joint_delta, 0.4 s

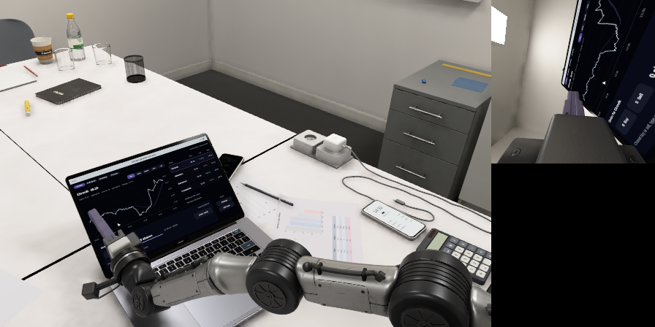R joints 27 78 20 34 29 -54 60, 679 -458 121, 62 -77 15, -2 -21 -98, 0. Camera 371 247 694, -1 -85 -53, -100 0 1

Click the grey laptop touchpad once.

R508383560598335587574500
